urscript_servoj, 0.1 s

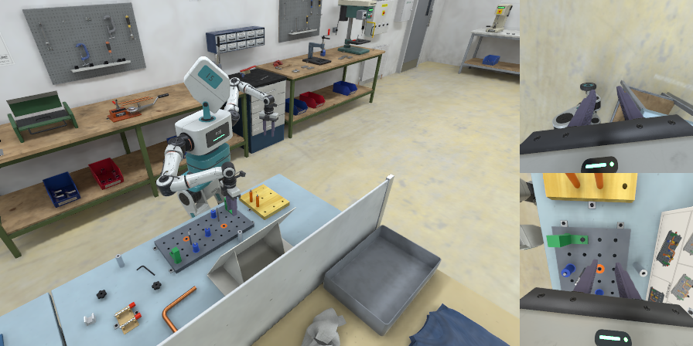R joints 77 55 -70 104 -95 101 -21, 457 -282 119, 0 0 -100, 93 -37 0, 42. L joints 51 132 -52 132 113 -78 106, 202 470 183, 0 0 -100, 98 17 0, 50. Torso joints 356. Base. Camera 1253 -1160 1147, -47 68 -56, 83 56 -2
servoj([1.3418, 0.9582, -1.2191, 1.8111, -1.6661, 1.7590, -0.3669]) # right
rq_move(172) # right
servoj([0.8908, 2.3058, -0.9078, 2.2996, 1.9781, -1.3698, 1.8465]) # left
rq_move(155) # left
set_torso([0.356])
set_base([0.000, 0.000, 0.0000])

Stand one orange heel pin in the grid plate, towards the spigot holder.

servoj([1.3709, 0.7983, -1.2301, 1.7747, -1.6751, 1.7902, -0.2815]) # right
servoj([0.8912, 2.3057, -0.9093, 2.2989, 1.9785, -1.3693, 1.8452]) # left
set_base([0.000, 0.000, 0.0002])
